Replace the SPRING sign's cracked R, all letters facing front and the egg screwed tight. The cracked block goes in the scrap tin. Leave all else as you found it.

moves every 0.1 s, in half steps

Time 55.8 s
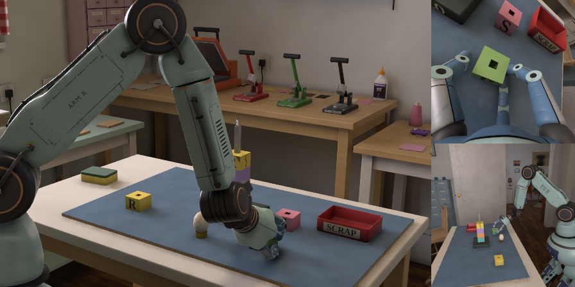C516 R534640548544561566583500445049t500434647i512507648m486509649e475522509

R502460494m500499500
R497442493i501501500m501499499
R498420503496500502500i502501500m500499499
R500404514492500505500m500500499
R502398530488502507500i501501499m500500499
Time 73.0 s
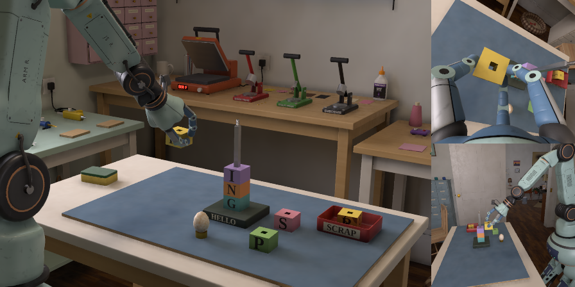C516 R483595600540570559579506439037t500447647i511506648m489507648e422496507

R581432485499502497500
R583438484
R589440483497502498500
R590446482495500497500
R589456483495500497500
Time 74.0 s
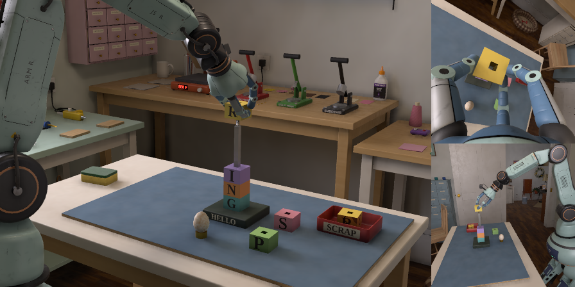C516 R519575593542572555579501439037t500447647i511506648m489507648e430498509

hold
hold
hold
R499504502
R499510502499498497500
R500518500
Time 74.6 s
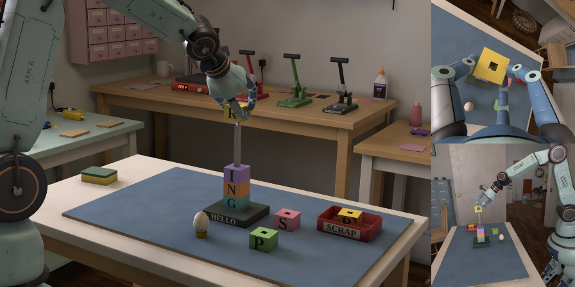C516 R519577593542572556580500440037t500447647i511506648m489507648e430498510

R498524499
R498526499
R500530500
R502542501
R500556500499498502500
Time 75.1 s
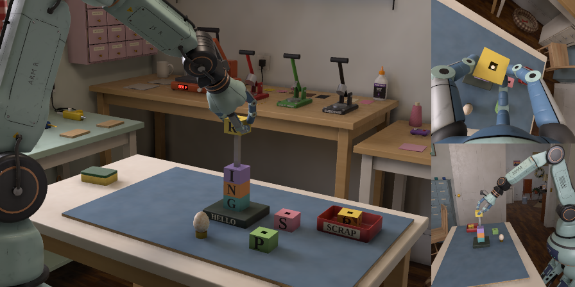C516 R519585593542572556580500440036t500447647i511506648m490507648e432499512

R500566500
R503570499500496500500
R503568499
R501564498500498500500
R500546500
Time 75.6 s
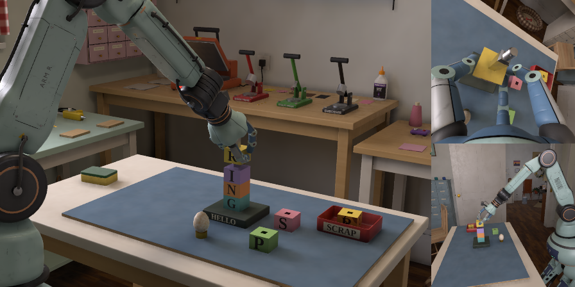C516 R520605593540572557581500442036t500447647i511506648m489507648e440503518

R500526500
R500512500
hold
hold
R500500500t500492499i500499500m498501500
Ri500499500
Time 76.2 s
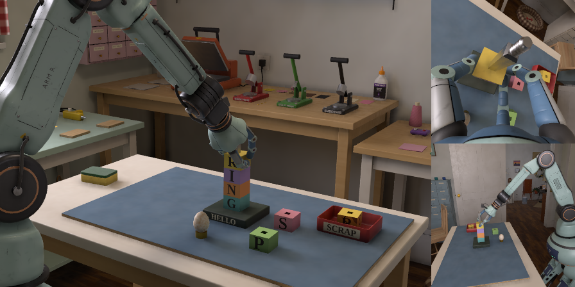C516 R520607593540572557582500442037t500445647i511506648m489507648e442504519

Rt500491499i500501500
Rt500494499i499500500m498501500
Rt500497500m499500500
Rt500499501
Ri500499500m501500500
Rt500499501
Rt500498500i501499499
hold
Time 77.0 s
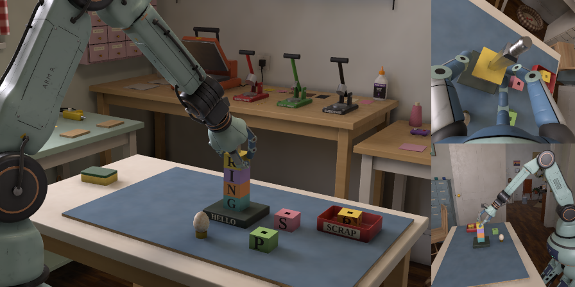C516 R520607593540572557581500442046t500434647i511506648m488508648e442504519

Rt500499500i502499499
hold
Ri501499501
R499494494i498498500
R495486485
R487472475i497499500
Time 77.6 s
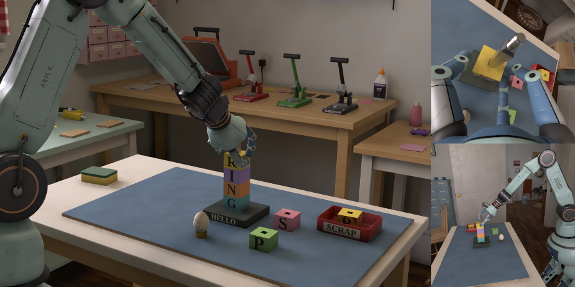C516 R519605592540572557582500442046t500434647i511505648m488508648e441503518

R480460464i499501500
R477460443501500498500i501502500m499500500
R481474426503498499500i502502500m499500499
R499514419504498498500t500501500
R520552420505498496500i502502500
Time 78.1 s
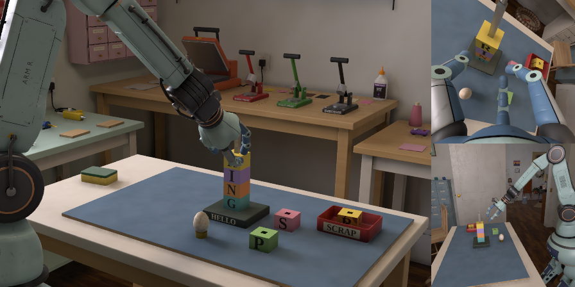C516 R515599575541570559582500443047t500434647i512507648m488508647e432498508

R530570424505500496500i502502500m499500500
R530570424505500496500
R528568423506498494500i501500499
R528568423508498495500
R529570421507500497500
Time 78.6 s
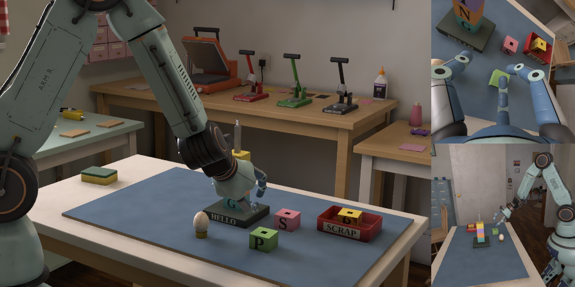C516 R523618554543564564583500444048t500435647i513508647m487508647e450505508

R530568424505500496500
R523558434505498496500
R519546448505498496500
R509528470
R503508492
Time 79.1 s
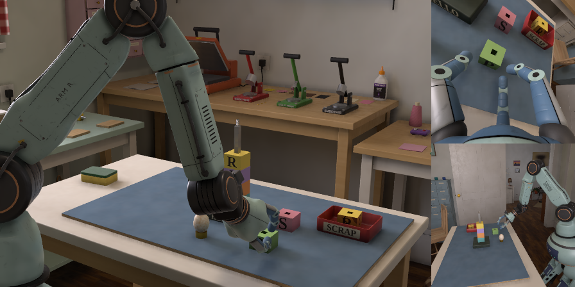C516 R529632538544560567583500445048t500435647i513508647m487508647e468514503

hold
R499500502
R501502503
R508514514
R515524529
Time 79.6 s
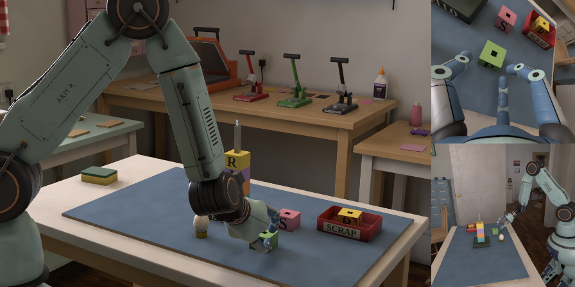C516 R530634540544560567583500445048t500435647i513508647m487508647e469515503

R520528536
R519528533
R514522526
R510516518
R506508509
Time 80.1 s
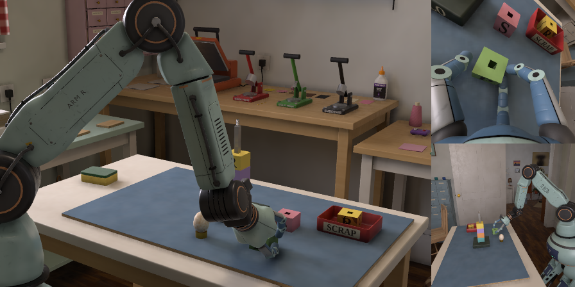C516 R534640548544560567583500445048t500435647i513508647m487508647e475521508

hold
R500500500
hold
R500500500499500502500t500510501i497499500m503498500
hold
Rt500510501i497498500
Rt500510500
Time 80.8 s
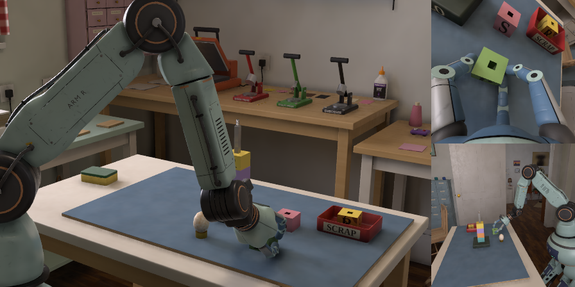C516 R534640548544561567583501445039t500444648i511507647m489506647e475522509

Rt500510500
Rt500511500m502498499
Rt500511499i498497499m502496498
Rt500511499i498495498m502494498
Rt500511499i497493497
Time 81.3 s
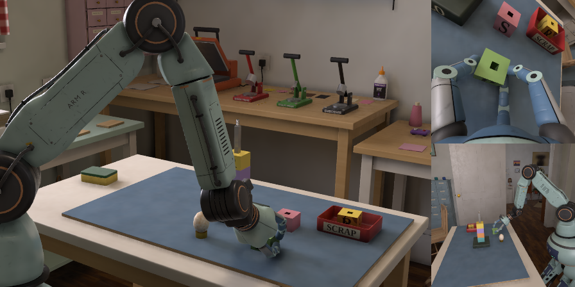C516 R534640548544561567583500445036t500449648i510508647m490509647e475522509

Rt500511499m503493497
hold
hold
R500474500
R500450500
R500444500
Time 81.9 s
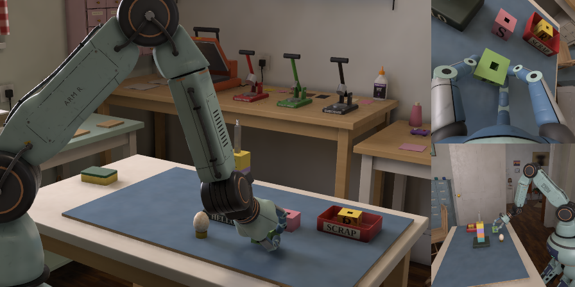C516 R534635548544561566583500445036t500449648i510508647m490508647e471518508

R500450500
R500468500
hold
hold
hold
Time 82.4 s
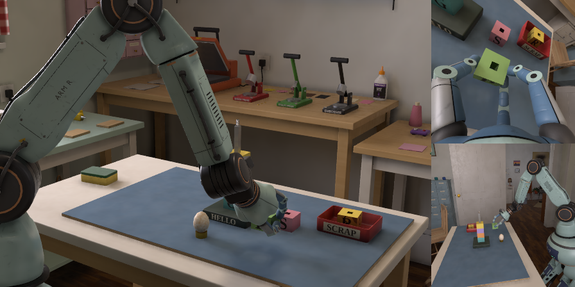C516 R534628548544561566583500445036t500449648i510508647m490508647e465513507

R504472517
R506442532500502500500
R506424542
R506418546
R508414548500502500500
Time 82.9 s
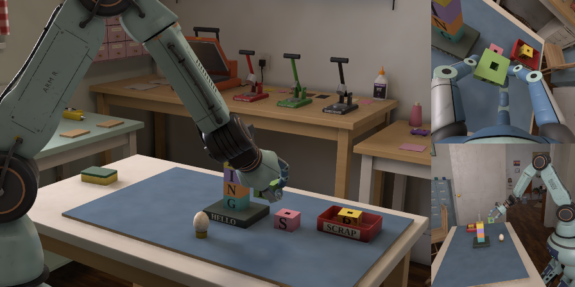C516 R536610558544561566583501444036t500449648i510508647m490508647e454507508

R507414549
R507412549
R507414549
R499418554501502498500
R487424558
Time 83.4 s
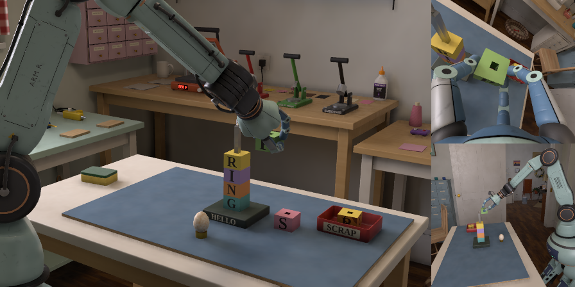C516 R536587572546561565582500443036t500449648i510508647m490508647e441501508

R469432563
R455444566502502501500
R443458568
R439468566
R449488550
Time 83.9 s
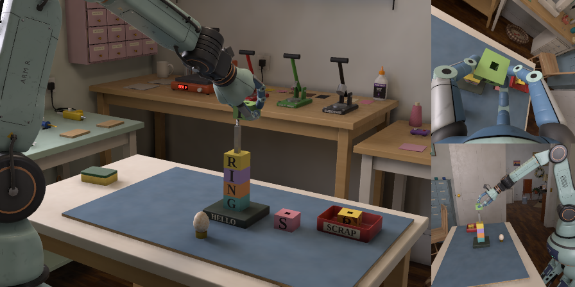C516 R523574590546560565581501442036t500449648i510508647m490508647e429497507

R463506536
R481510519
hold
hold
hold
R500504500
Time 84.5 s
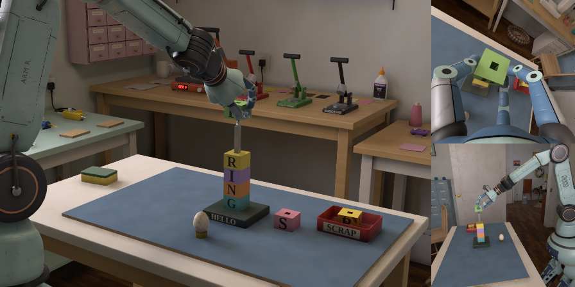C516 R519576593546560565581501442036t500449648i510508647m490508647e428497508

R500510500499500502500
R500518500
R500524500
R498526499
R498528499
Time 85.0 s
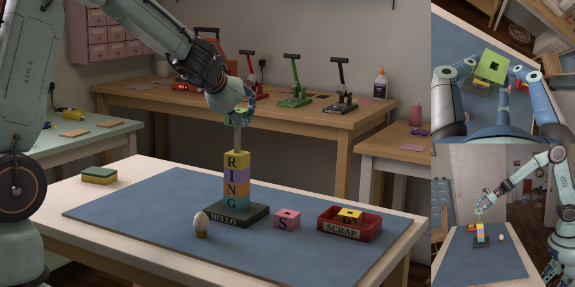C516 R519580594546561565581501442036t500449648i510508647m490508647e430498509

R501540498
R503552499
R503558499
R502558501
R500544500
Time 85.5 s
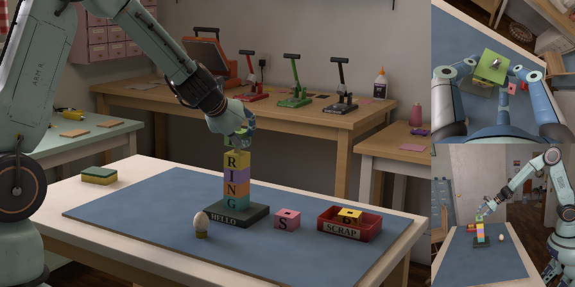C516 R519593594546561565581501442036t500449648i510508647m490508647e437501514

R501526498
R501512498
hold
hold
Rt500491499i502501500m498501500
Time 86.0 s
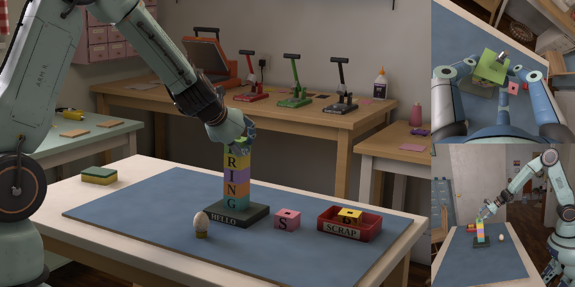C516 R519598593546561565581501442036t500448648i510507647m490508647e438502516

hold
Rt500491499
Rt500491499i502501500m498501500
Rt500495500i501500500m499500500
Rm499499500
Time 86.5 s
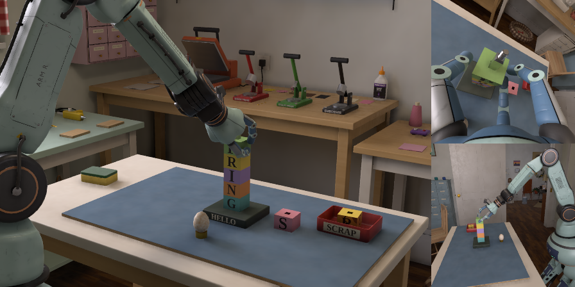C516 R520598593546561565581501442048t500435647i513508647m487508647e438502516

Rt500499500m499499500
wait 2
R497494493
R495488485
R487476473
R478468460
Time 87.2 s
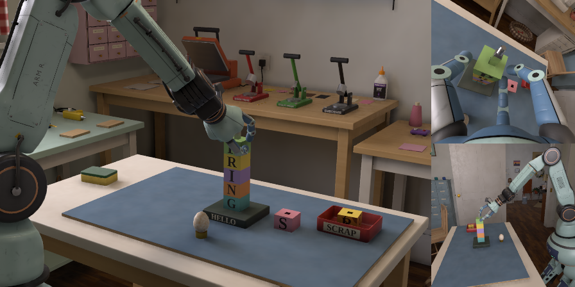C516 R518595590546561565581501442048t500434646i513508647m487508647e435500513

R477472443
R485488431
R510528435500498500500
R533566448501498498500
R549584457501498498500
